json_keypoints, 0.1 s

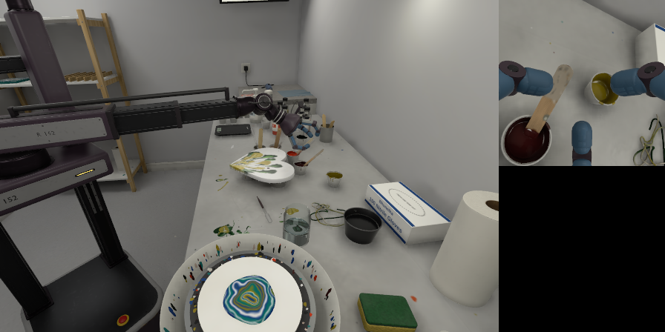R 627 805 160, 67 48 -57, 59 -81 2, 50, tips 0 -33 134, 28 16 134, -28 16 134. Camera 1054 -43 541, -59 65 -47, 75 66 -3
{"arm": {"points": [546.2, 747.8, 228.7, 606.2, 833.0, 159.8, 647.2, 776.9, 161.2], "thumb": [0.0, -32.9, 133.9], "index": [28.3, 16.4, 133.8], "middle": [-28.3, 16.4, 133.8]}}

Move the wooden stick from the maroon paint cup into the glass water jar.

{"arm": {"points": [545.3, 747.3, 203.0, 606.1, 833.4, 135.7, 647.4, 776.9, 137.2], "thumb": [0.0, -32.9, 133.8], "index": [28.1, 16.6, 134.1], "middle": [-28.1, 16.5, 134.1]}}
